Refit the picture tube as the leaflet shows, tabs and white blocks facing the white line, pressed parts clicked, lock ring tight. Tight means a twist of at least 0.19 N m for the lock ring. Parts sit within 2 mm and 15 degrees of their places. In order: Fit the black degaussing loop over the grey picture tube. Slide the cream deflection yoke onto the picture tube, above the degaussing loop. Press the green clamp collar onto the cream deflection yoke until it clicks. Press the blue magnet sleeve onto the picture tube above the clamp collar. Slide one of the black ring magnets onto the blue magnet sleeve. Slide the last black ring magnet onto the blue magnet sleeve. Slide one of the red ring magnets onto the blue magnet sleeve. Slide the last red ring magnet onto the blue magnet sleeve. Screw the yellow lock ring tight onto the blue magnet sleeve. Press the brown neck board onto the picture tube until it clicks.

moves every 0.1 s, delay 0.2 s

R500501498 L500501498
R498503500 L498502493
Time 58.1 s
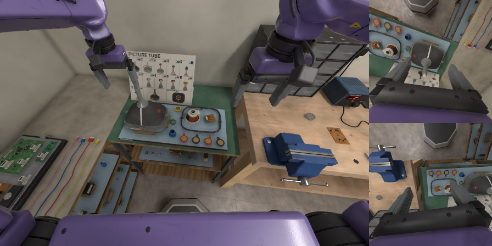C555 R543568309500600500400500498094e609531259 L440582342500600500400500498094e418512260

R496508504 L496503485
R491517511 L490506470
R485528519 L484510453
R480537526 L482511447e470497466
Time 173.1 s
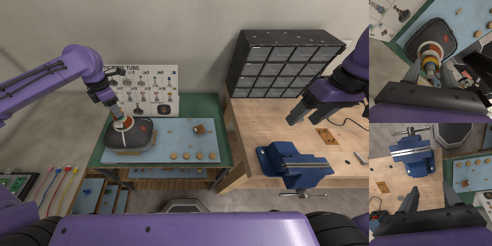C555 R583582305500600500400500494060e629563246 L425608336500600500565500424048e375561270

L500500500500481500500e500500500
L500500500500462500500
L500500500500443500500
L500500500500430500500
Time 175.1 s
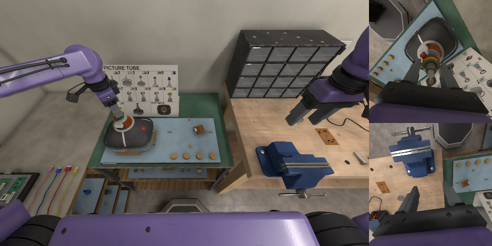C555 R583582305500600500400500494060e629564246 L425609336500600500422500563048e381541266

L500499500500419499500e517475495
L500499500500419500500
L499499500500423500500e520475496
L499499500500430500500
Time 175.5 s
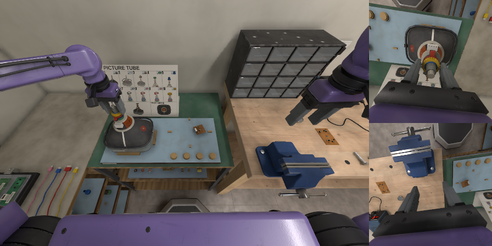C555 R583582305500600500400500494060e629563246 L426609336500600500404500473048e386533265

L499499500500450500500
L499500500500471500460
L500500500500488500460
L500500500500496500490
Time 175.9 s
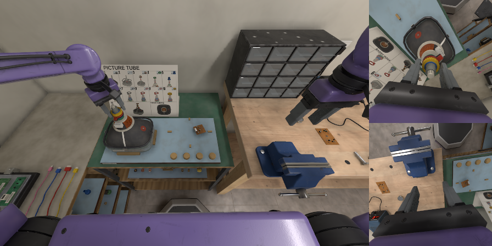C555 R583582305500600500400500494060e629564246 L425608336500600500434500425043e392527264

L500500500500499500490
L500500500500500500490
hold
hold
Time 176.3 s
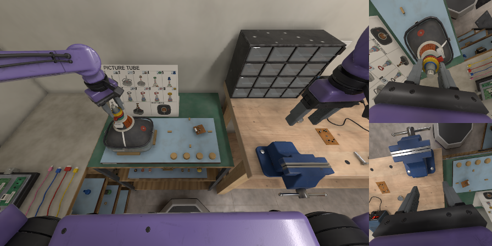C555 R583582305500600500400500494060e629564246 L425609336500600500439500421039e392527264

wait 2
L500500500500523500500e490510501
L500500500500545500500
L500500500500565500500e477526503
L500500500500574500500
L500500500500577500500
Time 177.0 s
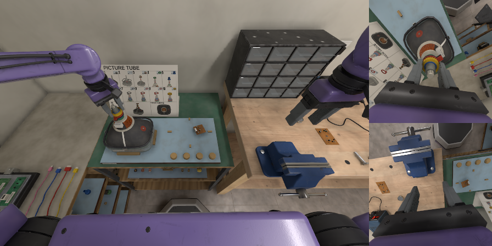C555 R583582305500600500400500494060e629564246 L425608336500600500416500446039e389530264

L500500500500578500500e482527505
L500500500500578500500
L501500500500578500500
L501500500500578500500e488524505
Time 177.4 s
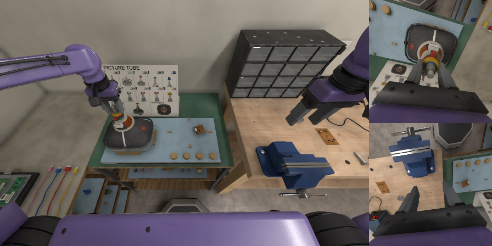C555 R583582305500600500400500494060e629564246 L425609336500600500403500523039e383538266

L501500500500579500500
L501500500500579500500
L501500500500579500500e491522504
L501500500500578500500
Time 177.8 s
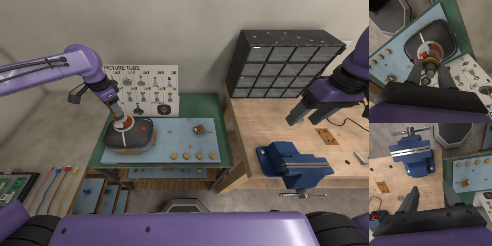C555 R583582305500600500400500494060e630564246 L425609336500600500442500581039e380545267

L501500500500578500500
L501500500500578499500
L501500500500579499500
L501500500500579499500e495518503
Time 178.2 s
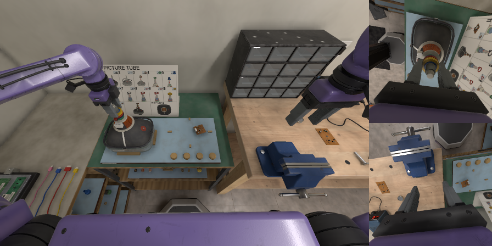C555 R583582305500600500400500494060e630564246 L425609336499600500529500596039e377551268

L501500499500579500500
L501500499500579500500
L501500499500578500500
L501500499500578500500e497515503
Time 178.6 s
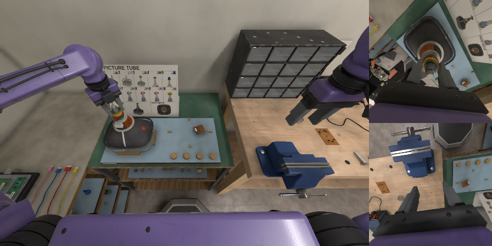C555 R583582305500600500400500494060e630564246 L425609336500600500585500553039e376555269

L501500499500579500500
L501500499500579500500
L500500499500575500500
L500500499500556500500
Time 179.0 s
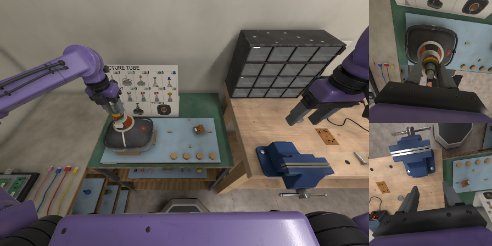C555 R583582305500600500400500494060e630564246 L425609336500600500593501464039e375560269

hold
hold
hold
L500500499500502500500
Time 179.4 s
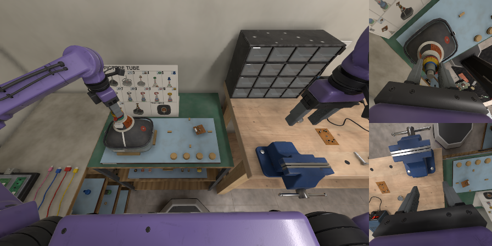C555 R583582305500600500400500494060e629564246 L425609336500600500566500425039e375562269

hold
hold
hold
L500500500500500500510
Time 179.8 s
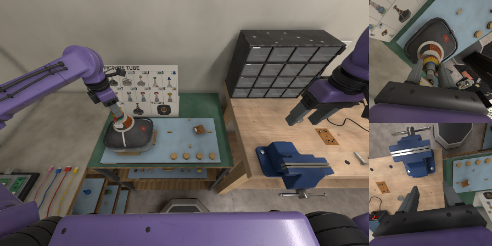C555 R583582305500600500400500494060e629564246 L425609336500600500565500424039e375562269

L500500499500500500508
hold
L500500500
L500500500500497500500
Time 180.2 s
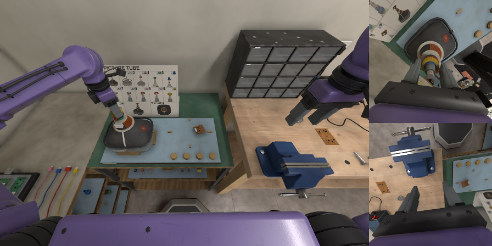C555 R583582305500600500400500494060e629564246 L425609336500600500565500424047e375562270

L500500501500482500500e501500501
L500500500500464500500
L500500500500445500500
L500500500500434500500
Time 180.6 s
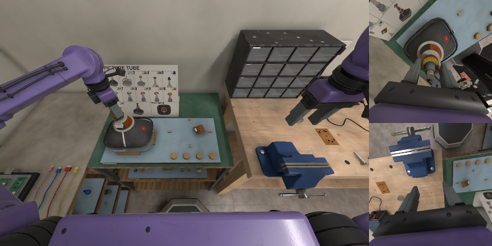C555 R583582305500600500400500494060e629563246 L425609337500600500579500438047e375561270

L500499500500427500500e502488498
L500499500500425500500
L500499500500424500500
L500500500500423500500e503487498
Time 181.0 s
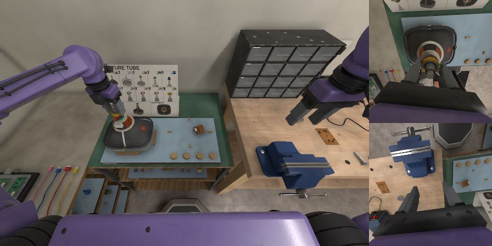C555 R583582305500600500400500494060e629563246 L425609337500600500600500508047e375558269

L500500500500423500500
L500500500500423500500
L500500500500423500500e504486498
L499500499500423500500
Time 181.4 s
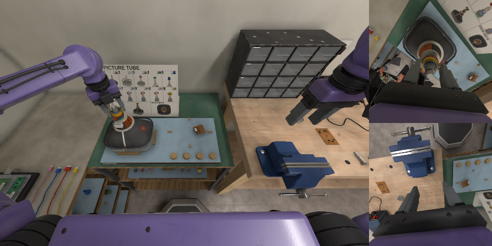C555 R583582305500600500400500494060e629563246 L425609337500600500564500577047e376554268

L500500499500423500500
L500500500500423500500e506484498
L500499500500423500500
L500499500500423500500
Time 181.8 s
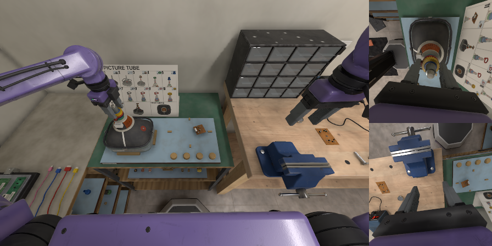C555 R583582305500600500400500494060e629564246 L425609336500600500488500599047e378549267

L500499500500423500500e508481497
L500500500500423500500
L500500500500423499500
L500500500500423499500e512479496
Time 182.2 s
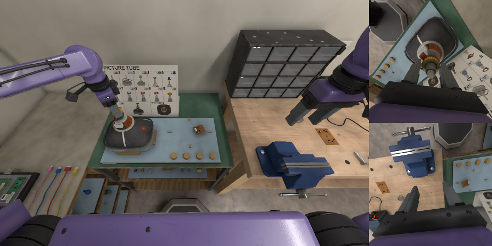C555 R583582305500600500400500494060e629564246 L425609336500600500427500568047e380543267

L499499500500423500500
L500499500500424500500e515477496
L499499500500428500500
L500500500500435500500
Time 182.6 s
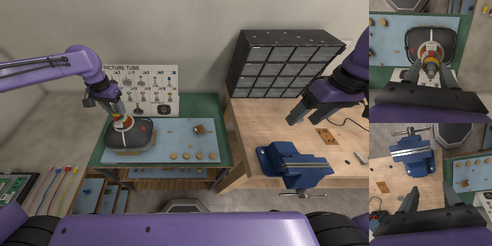C555 R583582305500600500400500494060e629563246 L425609336500600500400500495047e384536265

L499500500500454500500
L500500500500473500460
L500499500500488500460
L500500500500496500461
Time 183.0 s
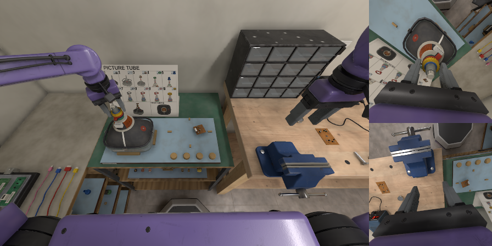C555 R583582305500600500400500494060e629564246 L425609337500600500419500441039e389530265

hold
hold
hold
hold
L500500500500522500500e490511501
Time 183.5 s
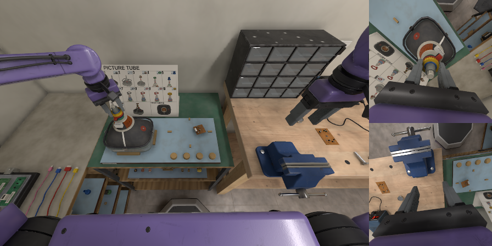C555 R583582305500600500400500494060e629564246 L425609336500600500421500439039e389530265

L500500500500545500500
L500500500500564500500
L500500500500573499500e481527504
L501500500500576500500
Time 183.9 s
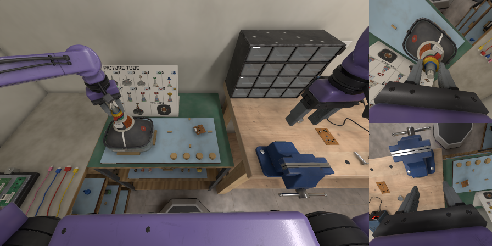C555 R583582305500600500400500494060e630564246 L425609336500600500402500478039e386534265

L501500500500577500500
L501500500500577500500e486525504
L501500500500577500500
L501500500500577500500
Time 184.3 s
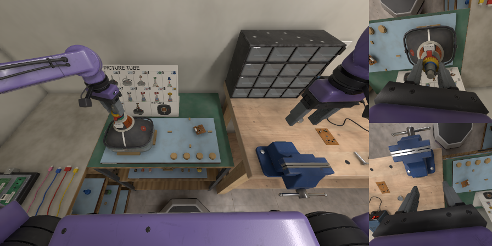C555 R583582305500600500400500494060e630564246 L425609336500600500411500546039e382541266

L501500500500577500500e491521504
L501500500500577500500
L501500500500577500500
L501500500500577500500
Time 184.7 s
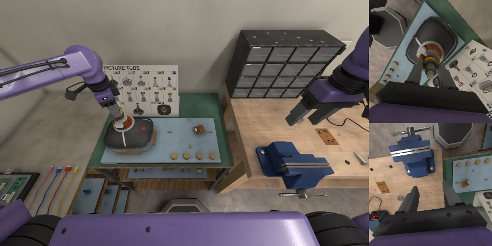C555 R583582305500600500400500494060e630564246 L425609336500600500471500596039e379548267

L501500500500575500500e495517503
L501500500500562500500
L501500500500548500500
L501500500500535500500
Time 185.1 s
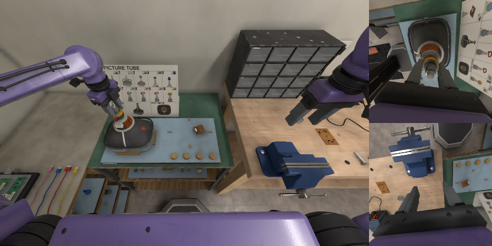C555 R583582305500600500400500494060e630564246 L425609336500600500547501589039e377552268

L501500499500529500500
L501500499500526500500
L501500499500525500500
L501500499500525499500
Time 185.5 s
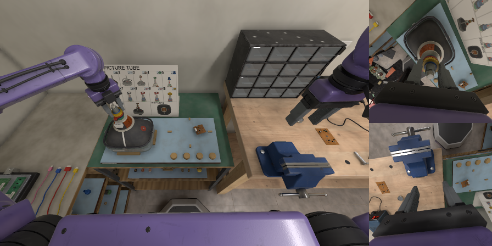C555 R583582305500600500400500494060e629563246 L425609336499600500574501567039e377554268

L501500499500525499500
L501500499500525499500
L501500499500525500500e498508501
L501500499500525500500
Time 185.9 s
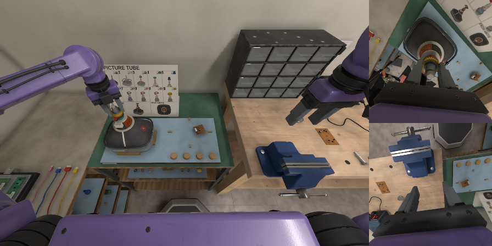C555 R583582305500600500400500494060e629563246 L425609336499600500589501545039e376555269

L501500499500525500500
L501500499500525499500
L501500499500524499500
L500500499500520499500
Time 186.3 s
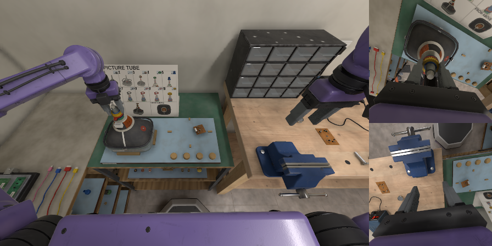C555 R583582305500600500400500494060e629563246 L425609336499600500598501521039e376557269

L500500499500516499500
L500500500500495500500
hold
hold
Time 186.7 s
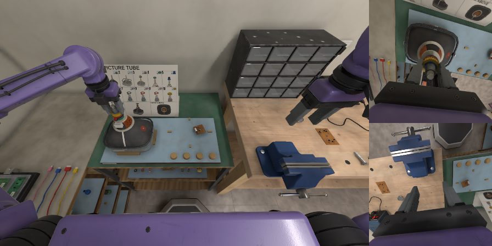C555 R583582305500600500400500494060e629563246 L425609337499600500600501507039e375558269

hold
hold
L500500500500503500500
L500500500500508500500
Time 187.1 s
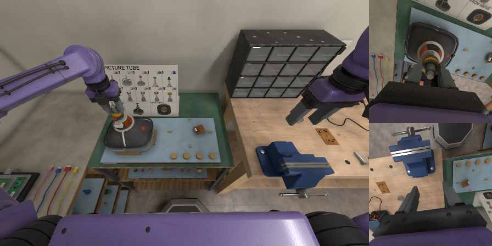C555 R583582305500600500400500494060e629563246 L425609337499600500599501513039e376557269

hold
L500500500500507500500
hold
hold
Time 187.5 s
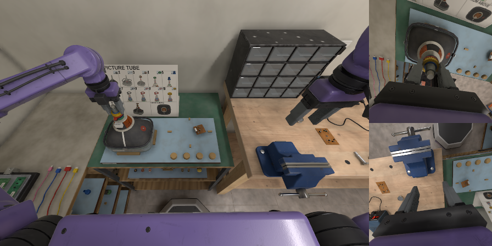C555 R583582305500600500400500494060e629563246 L425609337499600500600501508039e376557269

hold
hold
L500500500500506500500
L500500500500511500500
L500500500500511500500
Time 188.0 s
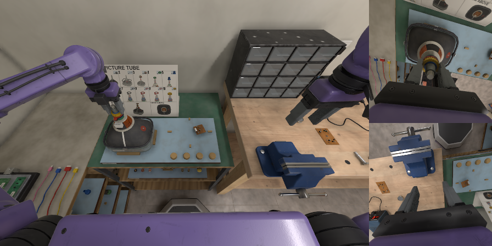C555 R583582305500600500400500494060e629563246 L425609337499600500600501506039e376557269

hold
hold
hold
hold
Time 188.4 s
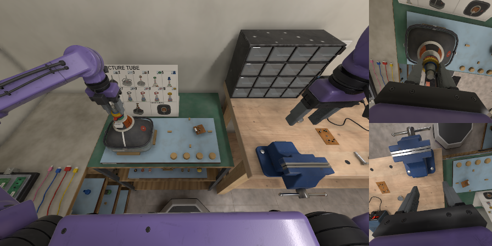C555 R583582305500600500400500494060e629563246 L425609337499600500600501497039e376558269

L500500500500501500515
hold
hold
hold
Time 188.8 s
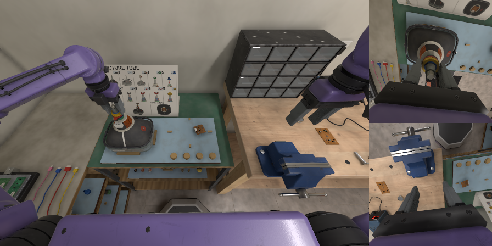C555 R583582305500600500400500494060e629563246 L425609337499600500600501497054e376558269

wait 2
L500491499
L501480500500500500518
L509462501500499500500
L521451502500498500500e515478510
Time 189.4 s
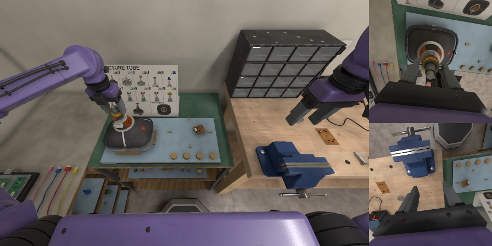C555 R583582305500600500400500494060e629563246 L425608336499600500600501496058e376557269

L544456505500495499500
L565472507500493499500
L580494509500490500500
L585513510500489500500e550485541
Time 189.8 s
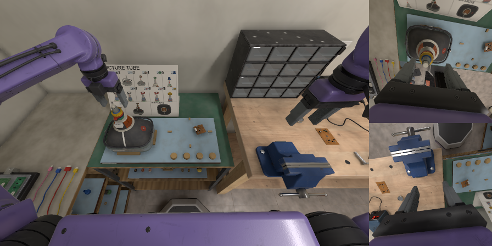C555 R583582305500600500400500494060e630563246 L432595338500600500600500499072e382550274

L585529510500489500500e552494542
L582541510500490499500e553503541
L578549509500490499500e554510539
L576555509501491499500e555516536
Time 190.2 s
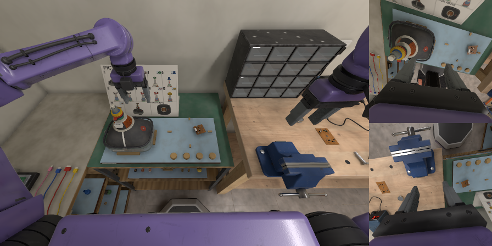C555 R583582305500600500400500494060e629563246 L460600341499600500599501511072e397546286

L574558509501491499500e557520533
L574559509501490499500e561524530
L573560508501490499500e563528526
L573560508501490499500e567532522
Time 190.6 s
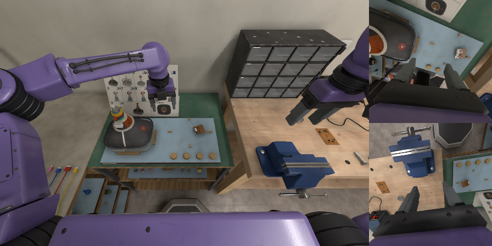C555 R583582305500600500400500494060e629563246 L483616344499600499598501521072e415550297

L572561508501490499500e569536516
L570561508501491499500e573540511
L562561507501492499500e565543504
L551559506501493499500
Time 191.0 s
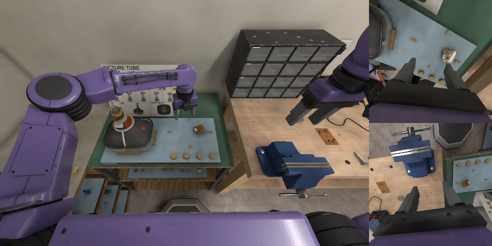C555 R583582305500600500400500494060e629563246 L504634347499600499595501531072e436561303

L534552504
L519542503
L508527501
L502515501
